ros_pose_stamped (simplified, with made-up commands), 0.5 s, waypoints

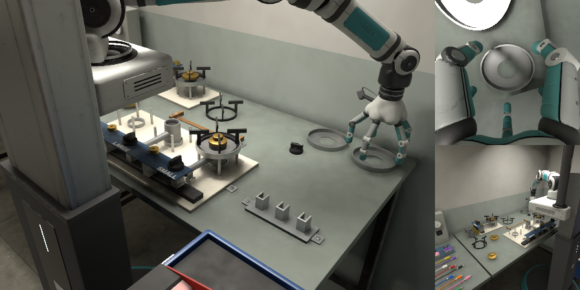R 610 -448 40, 0 0 -100, 20 -98 0, 137, tips 0 -76 147, 72 -24 147, 45 62 146, -45 62 147, -72 -24 147. Base. Camera -384 -708 589, 65 56 -51, 65 -76 0
pose: {position: {x: 0.6097, y: -0.4481, z: 0.0401}, orientation: {x: -0.995, y: -0.100, z: 0.001, w: 0.001}}
gripper: {position: 0.1369}
thumb: {thumb_x: 0.0000, thumb_y: -0.0764, thumb_z: 0.1466}
index: {index_x: 0.0721, index_y: -0.0236, index_z: 0.1467}
middle: {middle_x: 0.0450, middle_y: 0.0620, middle_z: 0.1464}
ring: {ring_x: -0.0450, ring_y: 0.0617, ring_z: 0.1468}
little: {little_x: -0.0723, little_y: -0.0237, little_z: 0.1469}
base: {forward: 0.0000, left: 0.0000, turn_left: 0.000}

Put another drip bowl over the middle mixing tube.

pose: {position: {x: 0.6099, y: -0.4478, z: 0.0046}, orientation: {x: -0.995, y: -0.099, z: 0.001, w: 0.001}}
gripper: {position: 0.1371}
thumb: {thumb_x: 0.0000, thumb_y: -0.0756, thumb_z: 0.1465}
index: {index_x: 0.0725, index_y: -0.0237, index_z: 0.1466}
middle: {middle_x: 0.0453, middle_y: 0.0622, middle_z: 0.1463}
ring: {ring_x: -0.0453, ring_y: 0.0619, ring_z: 0.1467}
little: {little_x: -0.0726, little_y: -0.0239, little_z: 0.1468}
base: {forward: -0.0002, left: 0.0001, turn_left: 0.000}
